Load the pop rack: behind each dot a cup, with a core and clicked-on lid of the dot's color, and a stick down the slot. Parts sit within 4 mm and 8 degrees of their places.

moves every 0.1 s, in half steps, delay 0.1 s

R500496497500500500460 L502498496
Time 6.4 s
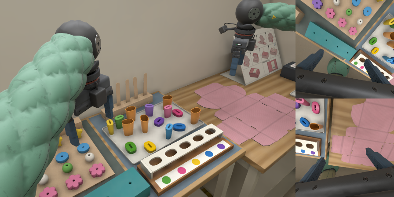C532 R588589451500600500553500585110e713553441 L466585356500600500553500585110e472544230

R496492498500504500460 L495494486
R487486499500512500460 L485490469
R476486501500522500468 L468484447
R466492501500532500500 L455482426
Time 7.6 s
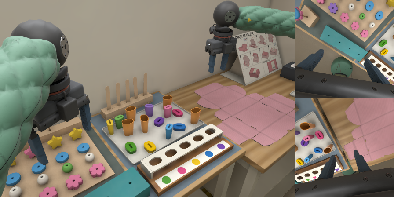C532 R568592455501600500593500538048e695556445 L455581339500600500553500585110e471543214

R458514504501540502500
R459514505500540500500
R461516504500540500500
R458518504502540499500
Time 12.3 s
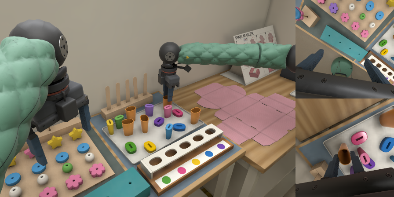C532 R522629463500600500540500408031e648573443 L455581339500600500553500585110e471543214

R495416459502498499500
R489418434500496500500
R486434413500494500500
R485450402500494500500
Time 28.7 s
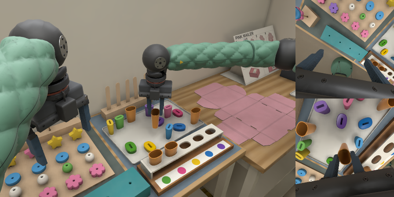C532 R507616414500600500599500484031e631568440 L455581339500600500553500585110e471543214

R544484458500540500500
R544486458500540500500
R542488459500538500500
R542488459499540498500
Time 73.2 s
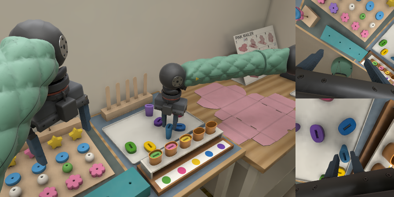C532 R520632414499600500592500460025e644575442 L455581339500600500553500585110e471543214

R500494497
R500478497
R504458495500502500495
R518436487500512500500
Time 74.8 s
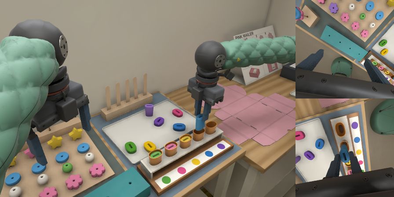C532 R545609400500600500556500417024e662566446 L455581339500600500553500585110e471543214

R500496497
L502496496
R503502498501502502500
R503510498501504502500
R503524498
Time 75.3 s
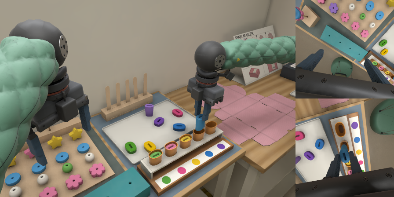C532 R545610400500600500556500417024e662566446 L455581339500600500553500585110e471543214

R500536497
R500548497
R500552497e490516497
R500538497e488512497
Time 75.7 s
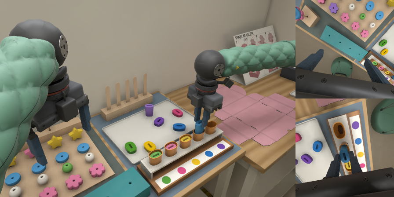C532 R545618400500600500555500416024e663570446 L455581339500600500553500585110e471543214

R500524497
R502510496
hold
hold
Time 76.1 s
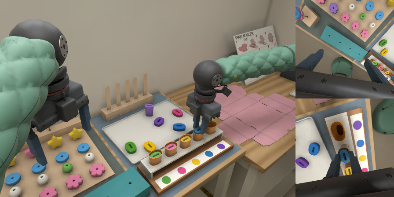C532 R545624400500600500555500416024e664571445 L455581339500600500553500585110e471543214

R500496497
R500496497500500500515
hold
hold
hold
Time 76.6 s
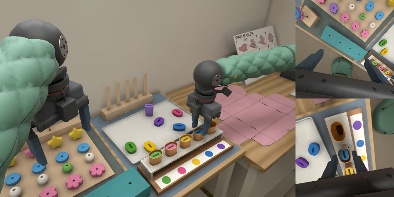C532 R545624400500600500555500416039e664571445 L455581339500600500553500585110e471543214

R500494497
R498480501502502499500
R492464509502504499500
R470460530500512500500
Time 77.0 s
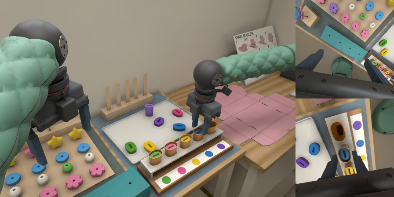C532 R545623401500600500554500416039e663570446 L455581339500600500553500585110e471543214

R449464552500522500500
R437476569500526500500
R431486575500528500500
R430494577500530500500
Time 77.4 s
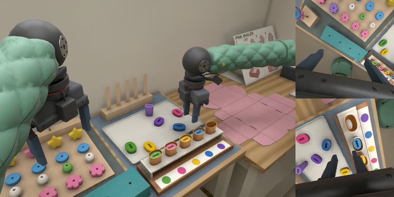C532 R536616411500600500543500410039e657569445 L455581339500600500553500585110e471543214

R430498577503532500500
R431504575503530500500e431504487
R431508575501528502500e429504485
R431512575501530502500e427508482
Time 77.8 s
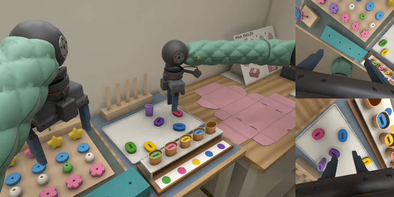C532 R521617427501600500522499403039e646569444 L455581339500600500553500585110e471543214

R433520574503530500500e422512478
R435528570503528500500
R442534563501524502500
R460534544501518502500
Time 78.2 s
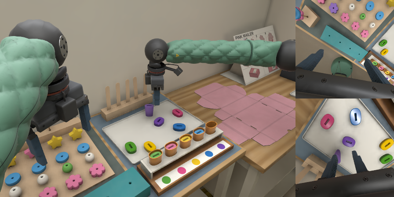C532 R507621444501600499501499400039e634570441 L455581339500600500553500585110e471543214

R479530523503510500500
R493518508
hold
hold
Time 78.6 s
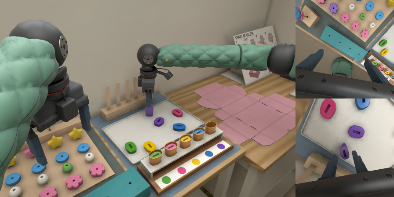C532 R500628450501600500493500400039e628572438 L455581339500600500553500585110e471543214

hold
R499504496
R498512497500498500500
R500516497
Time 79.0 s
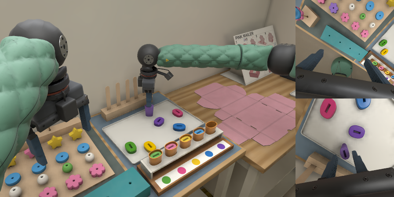C532 R500628450500600500493500400039e628572438 L455580339500600500553500585110e471543214

R500514497
R500510497
hold
hold
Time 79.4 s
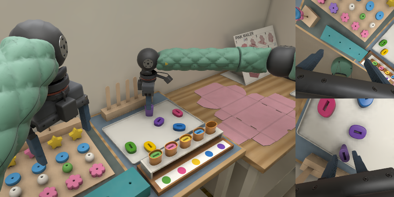C532 R500632450501600500494500400039e627574438 L455581339500600500553500585110e471543214

R502496496501500502481
hold
R502496499500500500500
hold
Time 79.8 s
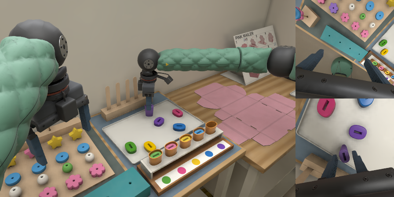C532 R500632450500600500494500400036e628574438 L455581339500600500553500585110e471543214

R500494497
R502476496
R507454492500498500495
R526438478500492500500
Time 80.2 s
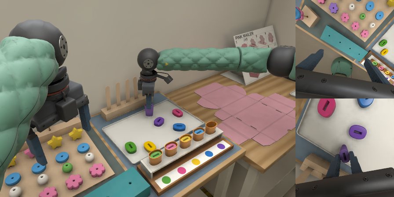C532 R500631450500600500494500400024e628574438 L455581339500600500553500585110e471543214

R553434461500484500500
R572440447500476500500
R585448440500472500500
R589458435499472498500
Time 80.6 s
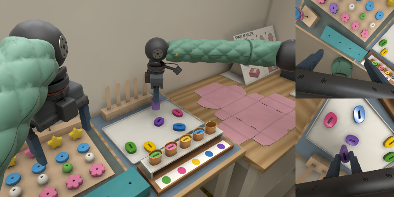C532 R510619444500600501504501400024e638569442 L455581339500600500553500585110e471543214

R592462432499470498500
R593466431499468498500
R592470432499470498500e562490509
R593474431499470498500e560488508
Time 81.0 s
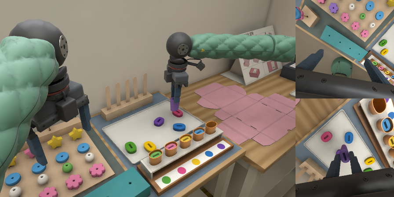C532 R528611430499600501526501403024e655567445 L455581339500600500553500585110e471543214

R595478430499470498500
R593486431499470498500
R590492434499470498500
R569506449499476498500
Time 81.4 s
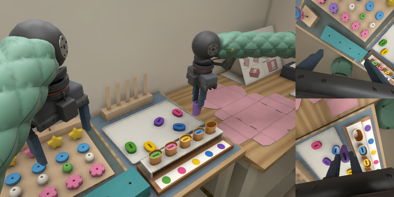C532 R548607417500600501546501411024e670564447 L455580339500600500553500585110e471543214

R545516467499486498500
R521514482499492498500
hold
hold
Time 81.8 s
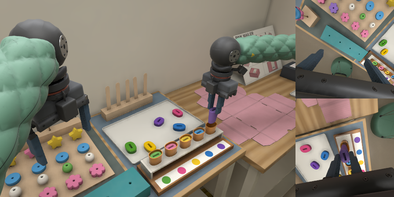C532 R558609409500600500556500417024e679564446 L455580339500600500553500585110e471543214

hold
R502502496500504500500
R503510498
R502524499501504502500
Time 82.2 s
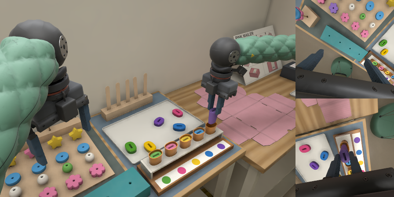C532 R558610409501600500556500417024e679564446 L455581339500600500553500585110e471543214

R500536497
R500546497
R500548497e489516498
R500540497
